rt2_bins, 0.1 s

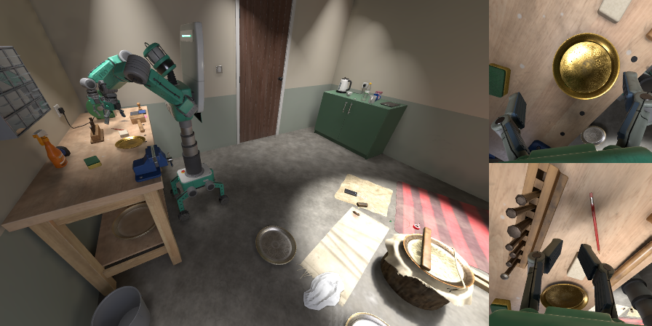R 572 -205 1034, 0 0 -100, -95 -30 0, 25. L 465 106 1071, 16 -14 -98, -69 -73 0, 116. Base. Camera 301 1504 1515, -42 -71 -57, -86 50 1

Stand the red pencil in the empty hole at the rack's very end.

0 122 117 114 128 128 153 207 128 128 128 128 128 128 1 128 128 128
